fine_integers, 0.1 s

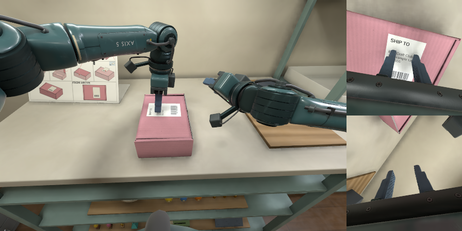R 511 -164 1025, 94 20 -29, 3 77 64, 41. L 529 9 953, 0 11 -99, 100 -4 0, 34. Base. Camera 115 -8 1237, 78 -7 -63, -8 -100 0
51127,-16388,102470,4943,18518,6445,4121,52929,932,95254,-22085,-21149,-1218,3436,0,0,0

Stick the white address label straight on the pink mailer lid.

52192,-20426,102733,5588,18164,7450,5055,53019,824,94353,-22079,-21167,-1222,3436,-1,-20,0
